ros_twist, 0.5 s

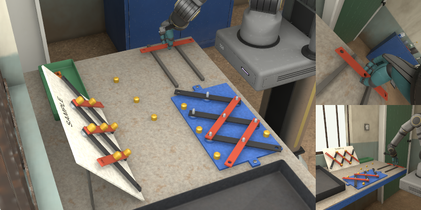R 375 -77 20, 0 0 -100, -2 -100 0, 18, tips 13 23 104, 20 54 105, 5 54 106. Base. Camera 907 1035 830, -31 -68 -66, -92 40 2

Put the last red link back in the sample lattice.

twist: {linear: {x: 0.000, y: 0.000, z: 0.000}, angular: {x: 0.00, y: 0.00, z: 0.00}}
gripper: {position: 0.000}
thumb: {thumb_x: 0.004, thumb_y: 0.040, thumb_z: -0.016}
index: {index_x: -0.003, index_y: -0.016, index_z: -0.007}
middle: {middle_x: -0.002, middle_y: -0.018, middle_z: -0.008}
cmd_vel: {linear: {x: 0.000, y: 0.000}, angular: {z: 0.000}}
